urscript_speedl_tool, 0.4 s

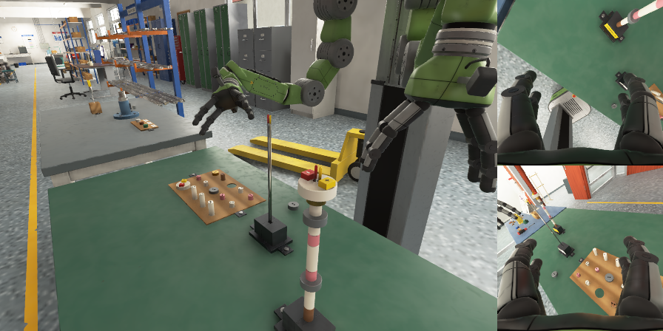R -76 194 749, -7 33 -94, -93 32 19, 126, tips 18 -74 147, 18 74 147, -18 74 147, -18 -74 147. L 241 178 367, -13 99 -7, -96 -11 28, 126, tips 18 74 147, 18 -74 147, -18 -74 147, -18 74 147. Base. Camera 404, -2 41 91, 100 4 0

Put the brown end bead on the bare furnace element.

speedl(in_tool([-0.071, 0.065, -0.036, -0.13, -0.46, -0.61]), a=5) # right
rq_move(0) # right
set_thumb([0.000, 0.000, 0.000]) # right
set_index([0.000, 0.000, 0.000]) # right
set_middle([0.000, 0.000, 0.000]) # right
set_ring([0.000, 0.000, 0.000]) # right
speedl(in_tool([0.000, 0.000, 0.000, 0.00, 0.00, 0.00]), a=5) # left
rq_move(0) # left
set_thumb([0.000, 0.000, 0.000]) # left
set_index([0.000, 0.000, 0.000]) # left
set_middle([0.000, 0.000, 0.000]) # left
set_ring([0.000, 0.000, 0.000]) # left
set_base([0.000, 0.000, 0.000])
